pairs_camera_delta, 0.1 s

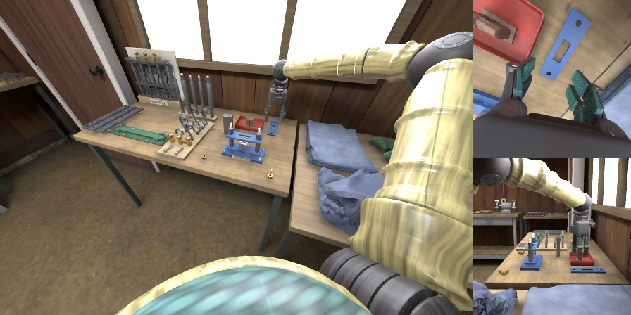R 205 -221 866, 0 75 66, 99 7 -8, 68. Base. Head -21 42. Camera 514, 0 -74 -67

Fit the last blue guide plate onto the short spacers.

position x=+15 y=+1 z=+41 rotation rx=+0.5 ry=+7.7 rz=+7.1 | base forward=+0 left=+0 turn_left=+0.0
